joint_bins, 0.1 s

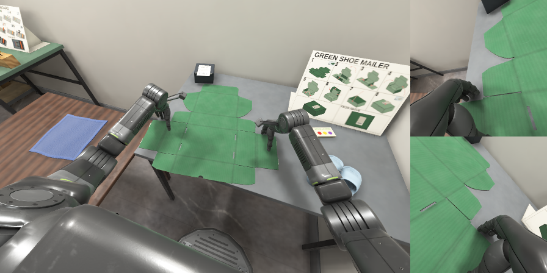R joints 46 9 -40 67 25 -70 14, 591 -72 23, -12 -4 -99, 94 30 -13, 92, tips 15 -8 124, 21 97 127, 4 102 125, -12 102 122, -27 98 106. L joints 32 36 -19 81 24 -83 44, 526 396 30, -17 -12 -98, -80 -56 21, 84, tips 15 3 124, 21 -97 125, 4 -97 125, -12 -97 122, -28 -97 106. Torso joints 320. Base. Head 20 51. Camera 75 28 624, 57 22 -79, 35 -94 -1

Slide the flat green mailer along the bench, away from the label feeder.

128 128 128 127 128 129 128 245 128 128 128 128 128 128 128 128 128 128 128 128 128 128 128 128 128 128 127 128 129 128 225 128 128 128 128 128 128 128 128 128 128 128 128 128 128 128 128 128 128 128 128 128
